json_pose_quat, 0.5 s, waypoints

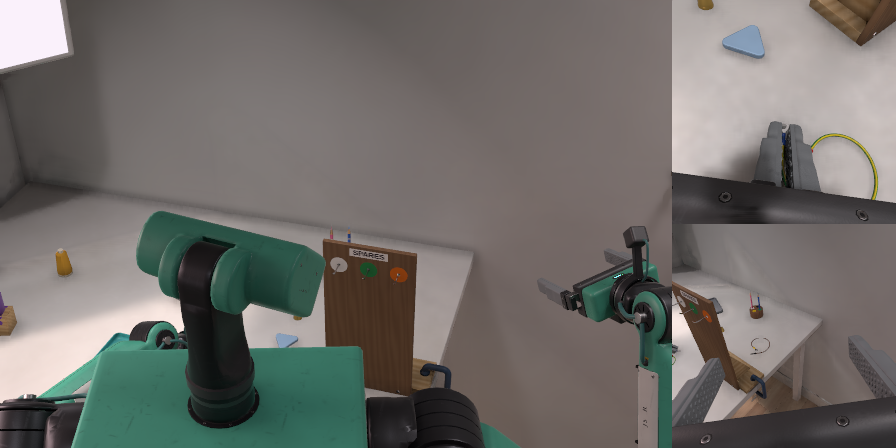R 416 -498 1165, 89 33 -33, 39 -91 15, 110. L 659 61 756, 31 -71 -63, -92 -40 0, 5. Base. Camera -699 -132 2008, 83 0 -56, -1 -100 -2
{"right": {"position": [0.416, -0.498, 1.165], "rotation": [0.055, -0.787, -0.207, -0.578], "gripper": 0.110}, "left": {"position": [0.659, 0.061, 0.756], "rotation": [0.235, 0.755, -0.497, 0.357], "gripper": 0.005}, "base": [0.000, 0.000, 0.000]}

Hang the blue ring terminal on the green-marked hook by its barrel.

{"right": {"rotation": [0.054, -0.787, -0.207, -0.579]}, "left": {"position": [0.591, -0.037, 0.891], "rotation": [0.244, 0.573, -0.520, 0.584], "gripper": 0.000}}
